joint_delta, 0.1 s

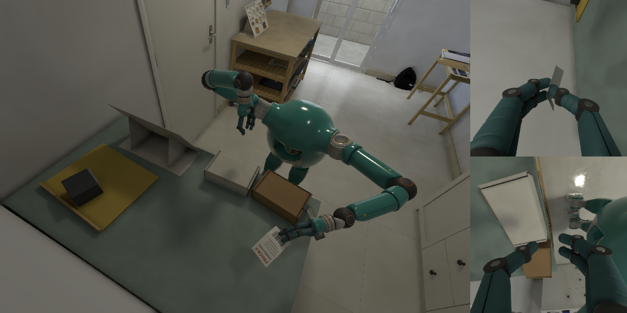R joints 156 83 -73 112 -44 103 74, 361 -169 1103, 1 18 -98, -100 1 -1, 31, tips 0 -25 145, 12 24 147, -12 23 146. L joints 120 90 -84 101 52 2 58, 704 203 1076, 79 -62 -4, -11 -6 -99, 0, tips 0 7 144, 12 -4 146, -12 -6 145. Torso joints 325. Base. Camera 1058 184 1794, -57 -33 -75, -56 82 7

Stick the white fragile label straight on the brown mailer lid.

R494484496495496484504501t500500500i500500500m500500500 L616505348505352628651500t500483491i500514493m500514493 B500500500
